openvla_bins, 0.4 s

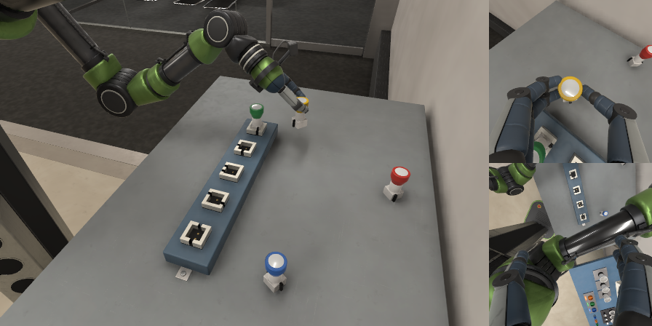R -227 -292 264, 13 72 68, 85 27 -46, 126, tips 0 -75 146, 12 74 147, -12 74 147. L 131 -142 739, 69 43 58, 21 65 -73, 25, tips 0 22 144, 12 -20 147, -12 -20 146. Base. Camera 1376, -3 -75 -66

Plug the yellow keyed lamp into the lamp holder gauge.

128 128 128 128 128 128 255 128 128 128 128 128 128 128 128 128 73 142 107 124 66 75 21 128 128 128 128 128 128 128 128 128 128 128 128
